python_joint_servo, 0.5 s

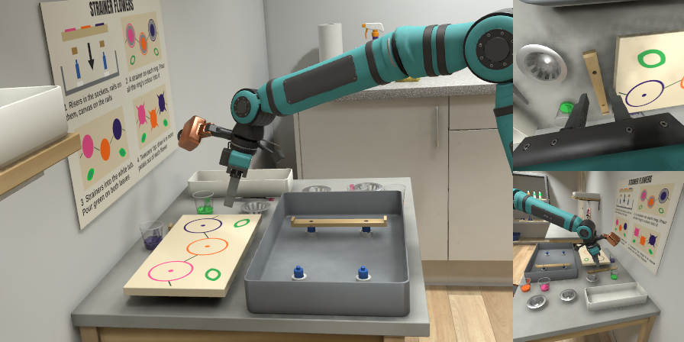R joints 27 11 97 15 57 -36, 758 -306 72, 33 7 -94, -4 100 6, 37. Camera 543 1062 550, 10 -95 -29, -99 -8 -8
arm.servo_j([0.476, 0.199, 1.688, 0.257, 0.993, -0.622])
arm.gripper.move(0.037)

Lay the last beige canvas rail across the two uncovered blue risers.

arm.servo_j([0.476, 0.205, 1.699, 0.264, 0.972, -0.630])
